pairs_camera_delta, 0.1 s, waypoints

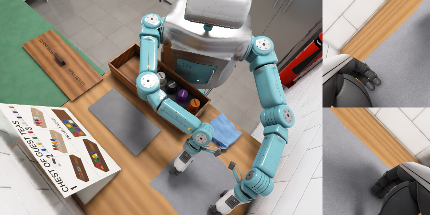R 86 257 801, -3 43 90, -70 63 -33, 48, tips 15 15 124, 21 79 125, 4 78 125. L 230 387 744, -4 44 90, 70 -63 33, 49, tips 15 -15 124, 21 -78 125, 4 -79 125. Base. Camera 844, 3 -43 -90

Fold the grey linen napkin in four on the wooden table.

R: position x=+0 y=+2 z=+4 rotation rx=+0.2 ry=+0.0 rz=-0.3 grip=-1 thumb thumb_x=+0 thumb_y=-1 thumb_z=+0 index index_x=+0 index_y=+0 index_z=+0 middle middle_x=+0 middle_y=+0 middle_z=+0 | L: position x=+0 y=+3 z=+5 rotation rx=+0.0 ry=-0.1 rz=-0.3 grip=+1 thumb thumb_x=+0 thumb_y=+0 thumb_z=+0 index index_x=+0 index_y=+0 index_z=+0 middle middle_x=+0 middle_y=+0 middle_z=+0 | base forward=+0 left=+0 turn_left=+0.0
